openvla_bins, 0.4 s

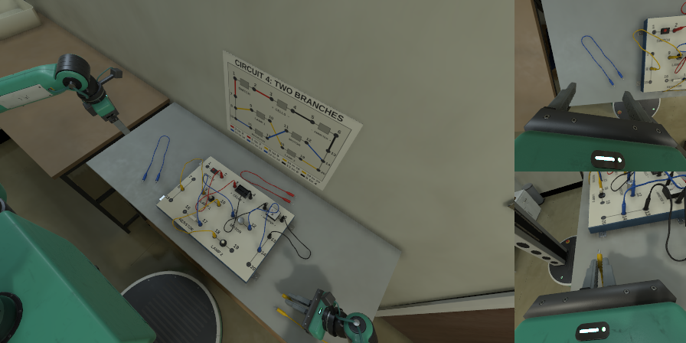R 103 392 746, -73 -4 69, 54 -65 54, 10. L -468 -169 833, 8 44 90, 61 69 -39, 90. Base. Camera 898, 6 -53 -84

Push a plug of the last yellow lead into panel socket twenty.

113 94 106 50 131 168 0 128 128 128 128 128 128 210 128 128 128
